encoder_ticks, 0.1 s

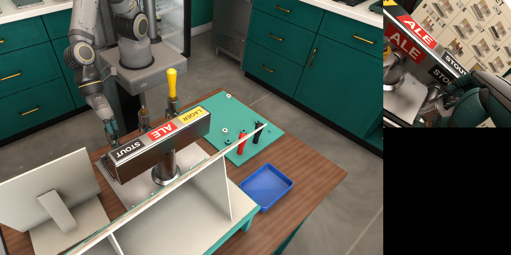R joints 67 20 21 108 33 28 -65, 419 -295 204, -1 0 -100, 99 -17 -1, 27, tips 9 18 104, 21 57 105, 6 58 105. Torso joints 554. Base. Camera 968 -458 747, -54 46 -71, 63 77 2
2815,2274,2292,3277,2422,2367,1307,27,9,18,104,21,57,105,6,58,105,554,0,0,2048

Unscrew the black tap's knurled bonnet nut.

2883,2416,2359,3089,2359,2653,999,12,15,41,97,19,44,101,5,47,101,553,0,0,2048
